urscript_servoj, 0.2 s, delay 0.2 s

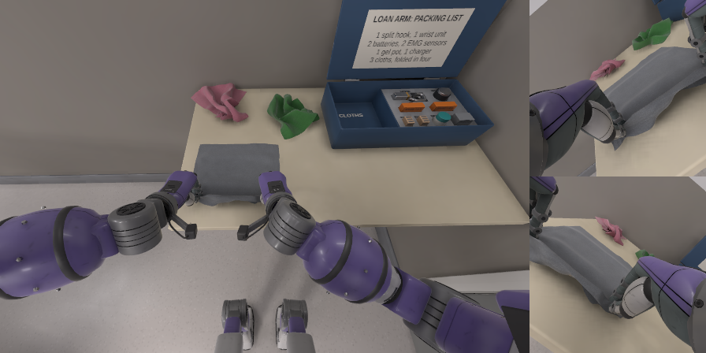R joints 34 23 -57 124 -20 -78 54, 389 -7 780, 20 3 -98, 97 13 20, 0, tips 15 36 125, 21 50 125, 7 50 127, -13 48 122. L joints 49 65 -71 132 -11 -60 83, 391 186 781, 20 -2 -98, -97 10 -21, 0, tips 14 -36 125, 21 -50 125, 4 -51 125, -13 -49 122. Torso joints 422. Base. Head 0 60. Camera 156 0 1286, 50 0 -87, 0 -100 0
servoj([0.5861, 0.4007, -0.9940, 2.1634, -0.3577, -1.3610, 0.9495]) # right
rq_move(255) # right
set_thumb([0.015, 0.036, 0.125]) # right
set_index([0.021, 0.050, 0.125]) # right
set_middle([0.007, 0.050, 0.127]) # right
set_ring([-0.013, 0.048, 0.122]) # right
servoj([0.8466, 1.1381, -1.2441, 2.3041, -0.1857, -1.0499, 1.4458]) # left
rq_move(255) # left
set_thumb([0.014, -0.036, 0.125]) # left
set_index([0.021, -0.050, 0.125]) # left
set_middle([0.004, -0.051, 0.125]) # left
set_ring([-0.013, -0.049, 0.122]) # left
set_torso([0.422])
set_base([0.000, 0.000, 0.0000])
set_head([-0.0011, 1.0488])

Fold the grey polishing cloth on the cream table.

servoj([0.5725, 0.3985, -1.0012, 2.1843, -0.3661, -1.3886, 0.9407]) # right
rq_move(124) # right
set_thumb([0.015, 0.013, 0.124]) # right
set_index([0.021, 0.078, 0.125]) # right
set_middle([0.004, 0.075, 0.125]) # right
set_ring([-0.012, 0.077, 0.122]) # right
servoj([0.8337, 1.1467, -1.2489, 2.3306, -0.1831, -1.0742, 1.4397]) # left
rq_move(118) # left
set_thumb([0.015, -0.013, 0.124]) # left
set_index([0.021, -0.079, 0.126]) # left
set_middle([0.004, -0.081, 0.126]) # left
set_ring([-0.013, -0.078, 0.121]) # left
